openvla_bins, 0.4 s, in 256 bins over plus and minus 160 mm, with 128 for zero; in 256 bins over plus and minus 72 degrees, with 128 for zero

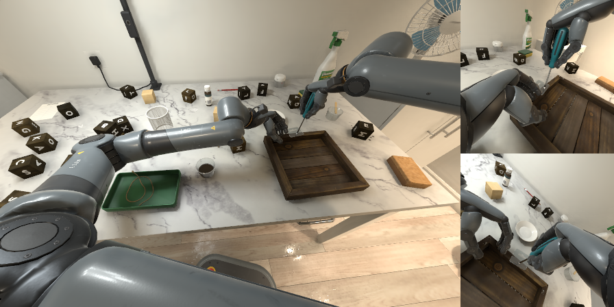R 266 -139 524, -1 67 75, -26 -72 64, 2, tips 24 36 122, 25 63 126, 6 47 119, -14 43 56. L 183 -66 552, 66 67 33, -43 71 -57, 34, tips 17 -22 124, 26 -72 125, 6 -72 124, -15 -72 121. Base. Head 13 50. Camera 442, 0 -65 -76

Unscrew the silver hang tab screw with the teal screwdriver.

126 128 128 128 179 187 2 128 128 128 128 128 128 128 128 128 128 128 128 128 128 128 128 128 128 92 128 128 128 128 128 128 128 128 128 128 128 128 128 128 128 128 128
